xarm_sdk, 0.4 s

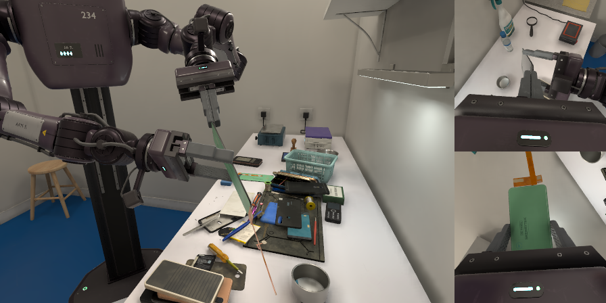R 677 187 1053, 62 77 -15, -61 35 -71, 72. L 623 191 1126, 71 -19 -68, -36 -92 -12, 0. Camera 1027 4 1214, -84 44 -32, 48 88 -3
right.set_servo_cartesian([677.1, 186.7, 1053.0, -101.7, 43.2, -46.6])
right.set_gripper_position(555)
left.set_servo_cartesian([622.5, 191.2, 1126.4, -169.8, -46.2, -28.7])
left.set_gripper_position(0)

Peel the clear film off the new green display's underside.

right.set_servo_cartesian([677.5, 186.5, 1053.3, -101.8, 43.4, -46.7])
right.set_gripper_position(425)
left.set_servo_cartesian([625.5, 197.5, 1126.6, -181.3, -45.8, -28.5])
